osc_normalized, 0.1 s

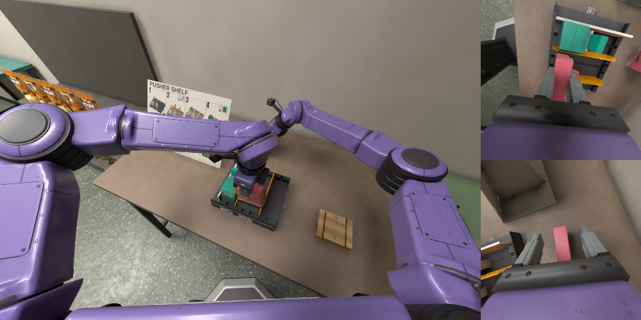R 704 -117 110, 36 50 -79, 81 -58 0, 72. L 393 -31 178, 9 3 -99, 90 -42 7, 27. Base. Head -2 50. Camera 127 -3 623, 64 -2 -77, -3 -100 0

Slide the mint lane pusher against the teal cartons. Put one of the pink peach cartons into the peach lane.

[0.000, 0.000, 0.000, 0.000, 0.000, 0.000, -0.53, 0.004, 0.005, -0.022, -0.002, -0.004, 0.001, 1.00, 0.000, 0.000, 0.000, 0.000, 0.000]
